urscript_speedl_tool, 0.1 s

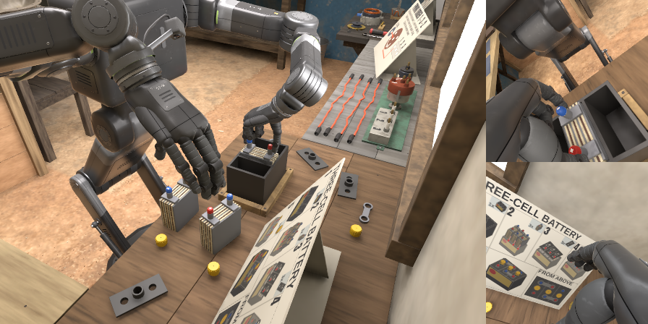R -78 331 421, 0 100 0, 81 0 -58, 96, tips 15 -12 123, 21 106 124, 4 106 125, -13 107 122, -28 104 102. L 54 521 766, 0 100 0, 89 0 -46, 45, tips 15 -7 125, 15 -88 126, 6 -45 63, -10 -43 56, -22 -42 51. Base. Camera 671, 1 61 80, 100 -2 0

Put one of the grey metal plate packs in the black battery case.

speedl(in_tool([0.000, 0.000, 0.000, 0.00, 0.00, 0.00]), a=5) # right
rq_move(0) # right
set_thumb([0.000, 0.000, 0.000]) # right
set_index([0.000, 0.000, 0.000]) # right
set_middle([0.000, 0.000, 0.000]) # right
set_ring([0.000, 0.000, 0.000]) # right
set_little([0.000, 0.000, 0.000]) # right
speedl(in_tool([0.001, -0.004, 0.056, 0.00, 0.00, 0.00]), a=5) # left
rq_move(176) # left
set_thumb([0.000, 0.000, 0.000]) # left
set_index([0.000, 0.000, 0.000]) # left
set_middle([0.000, 0.000, 0.000]) # left
set_ring([0.000, 0.000, 0.000]) # left
set_little([0.000, 0.000, 0.000]) # left
set_base([0.000, 0.000, 0.00])
